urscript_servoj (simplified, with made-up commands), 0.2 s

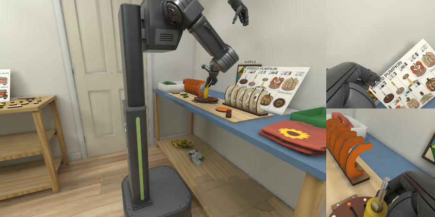R joints 45 10 -72 80 44 -45 42, 482 136 925, -24 37 -90, 86 51 -1, 23, tips 13 20 104, 20 55 106, 4 55 105, -9 36 47, -19 35 43. L joints 134 3 -113 84 100 -69 78, 527 -76 1317, 0 0 -100, -100 0 0, 81, tips 13 10 103, 18 -89 104, 3 -90 105, -11 -90 102, -24 -88 86. Torso joints 858. Base. Camera -237 -845 1088, 33 90 -28, 94 -35 -1
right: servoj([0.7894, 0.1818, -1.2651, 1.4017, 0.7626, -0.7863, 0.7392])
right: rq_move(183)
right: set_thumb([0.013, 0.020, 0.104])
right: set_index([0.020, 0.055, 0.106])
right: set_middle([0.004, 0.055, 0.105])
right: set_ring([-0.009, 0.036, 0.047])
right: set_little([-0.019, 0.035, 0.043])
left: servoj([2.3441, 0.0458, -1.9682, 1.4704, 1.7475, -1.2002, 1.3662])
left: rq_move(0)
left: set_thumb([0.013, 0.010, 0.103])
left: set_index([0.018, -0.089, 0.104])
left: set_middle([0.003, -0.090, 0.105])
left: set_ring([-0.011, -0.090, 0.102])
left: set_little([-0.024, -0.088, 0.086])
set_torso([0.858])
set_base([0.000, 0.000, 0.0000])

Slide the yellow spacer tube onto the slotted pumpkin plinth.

right: servoj([0.7874, 0.1805, -1.2652, 1.3989, 0.7588, -0.7838, 0.7404])
right: rq_move(230)
right: set_thumb([0.014, 0.039, 0.098])
right: set_index([0.018, 0.042, 0.102])
right: set_middle([0.005, 0.048, 0.102])
right: set_little([-0.018, 0.035, 0.043])
